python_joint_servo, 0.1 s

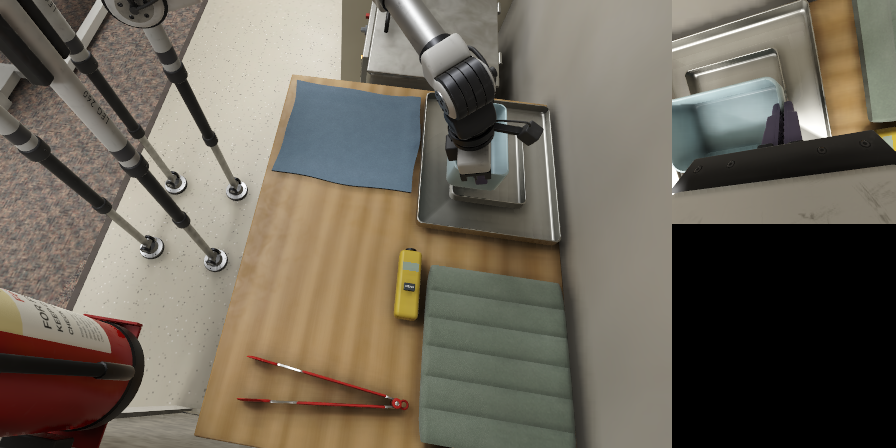R joints -19 100 95 77 100 74 -60, 906 -196 105, 41 0 -91, 0 -100 0, 3. Torso joints 603. Camera 699 -609 717, -6 41 -91, 99 16 0
arm.servo_j([-0.338, 1.741, 1.664, 1.338, 1.750, 1.296, -1.045])
arm.gripper.move(0.003)
torso.move(0.603)

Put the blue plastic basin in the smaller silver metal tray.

arm.servo_j([-0.329, 1.733, 1.670, 1.292, 1.755, 1.284, -1.012])
arm.gripper.move(0.000)
